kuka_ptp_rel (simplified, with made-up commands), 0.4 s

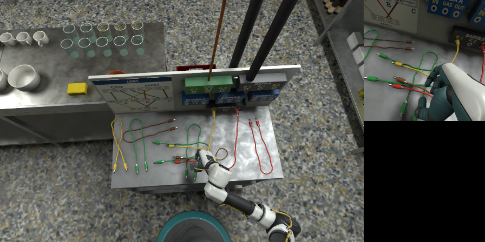R joints -17 36 129 15 -78 80, 375 -333 957, 19 37 -91, 64 -75 -17, 12, tips 17 28 106, 17 67 108, 7 43 74, -10 40 66, -21 39 59. Torso joints 444. Base. Camera 276 -160 2003, 26 -24 -93, -69 -72 -1

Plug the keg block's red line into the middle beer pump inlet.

PTP_REL {A1 4.27, A2 -11.10, A3 -10.55, A4 -5.18, A5 15.34, A6 -17.22}
GRIP(12.5)
